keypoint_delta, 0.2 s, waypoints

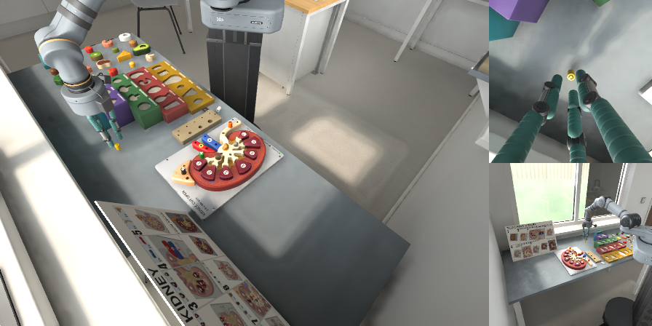R -397 605 539, 1 100 0, 83 -1 55, 27. Base. Camera 653, 3 80 60, 100 -4 0

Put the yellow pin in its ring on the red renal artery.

R500499500
